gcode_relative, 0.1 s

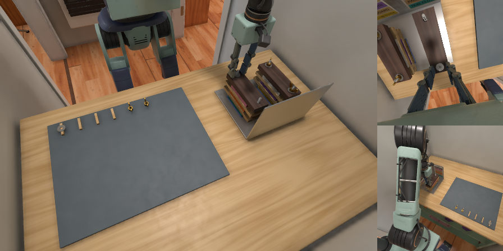R 455 228 126, 0 0 -100, 0 -100 0, 35. Base. Camera 862 -169 605, -47 26 -84, 41 91 5

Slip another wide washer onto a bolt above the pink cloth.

G91 G1 X-1.7 Y-8.5 Z11.3 A-0.1 B0.1 C2.0 S35.1
